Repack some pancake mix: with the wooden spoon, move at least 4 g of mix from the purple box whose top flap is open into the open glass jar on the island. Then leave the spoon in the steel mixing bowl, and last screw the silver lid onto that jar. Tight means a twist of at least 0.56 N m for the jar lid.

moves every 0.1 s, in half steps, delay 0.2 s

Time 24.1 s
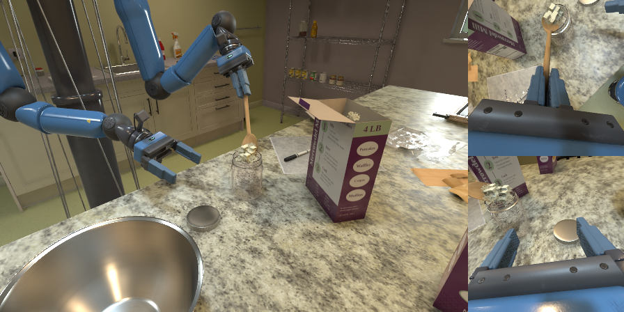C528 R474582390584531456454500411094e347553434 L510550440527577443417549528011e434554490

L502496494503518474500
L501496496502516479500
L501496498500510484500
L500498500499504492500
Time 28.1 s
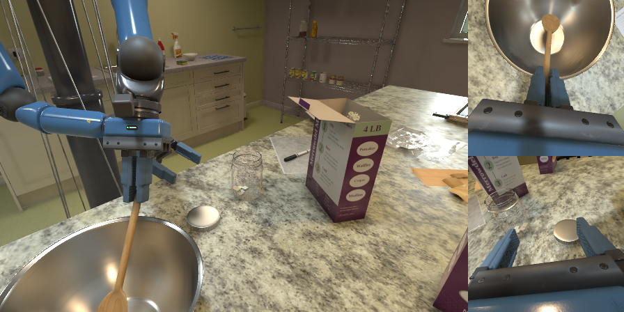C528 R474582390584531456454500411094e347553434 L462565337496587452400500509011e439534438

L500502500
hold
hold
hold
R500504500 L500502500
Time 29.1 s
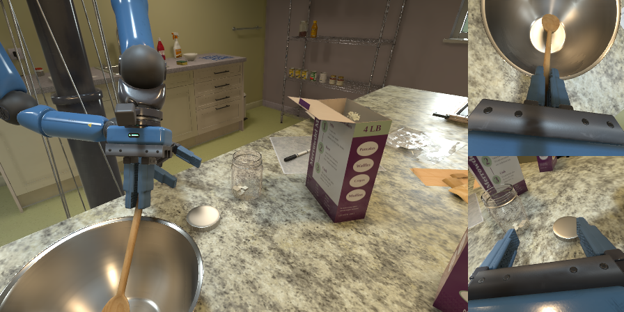C528 R473586390584531456454500411094e347557434 L462569337496587452400500509011e439537438

hold
hold
hold
L500500500
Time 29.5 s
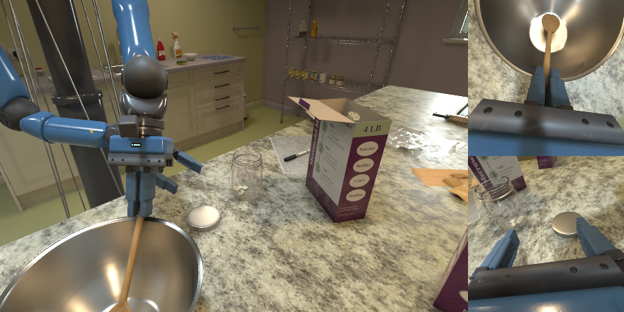C528 R474589390584531456454500411094e347560434 L462572337495587452400500509011e439541438

L500500500500500500539
hold
hold
R499500502
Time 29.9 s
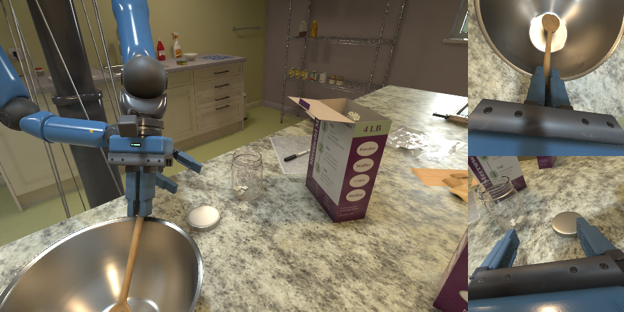C528 R473589390584531456454500411094e347560434 L462573337496587452400500509011e439541438

hold
L500500500
hold
hold
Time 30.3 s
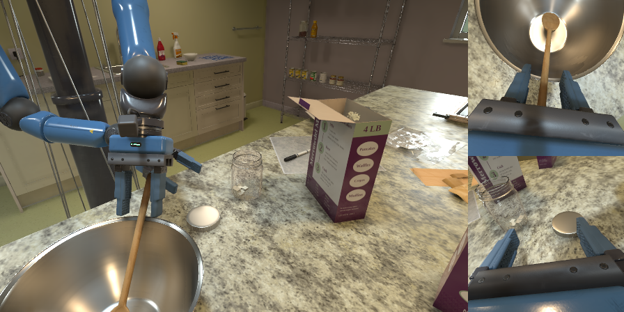C528 R473589390584531456454500411094e347560434 L462572337496587452400500509050e439541438

L500496500
L500484500
R503500503 L503470497500500500540
R512504513504496495500 L511462493502496504540
R522510524509494489500 L525458492505492509540
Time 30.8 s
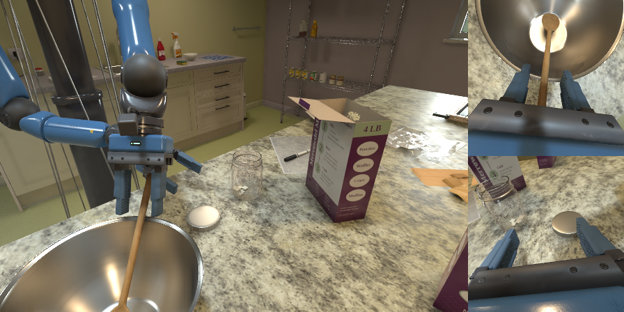C528 R473589390584531456454500411094e347560434 L462571337496587452400500509050e439540438

R532516530512496489500 L548466493510488513540
R543516533512498492500 L567478499513484516540
R550516531510500498500 L582496511515484513534
R554516529505498504500 L585516527516488509500
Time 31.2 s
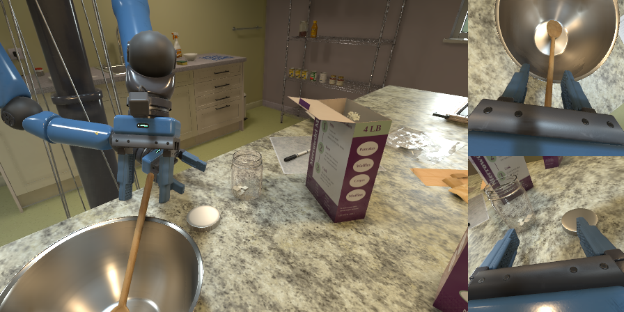C528 R478591395587528460457508410094e350559434 L467563335493589455400494503060e444534433

R556510526499496507500 L573536543517494501500
R553504524494496508500 L556552555521500497500
R548496517489496507500 L535566564525500495500
R543490510489496507500 L517572569526500493500
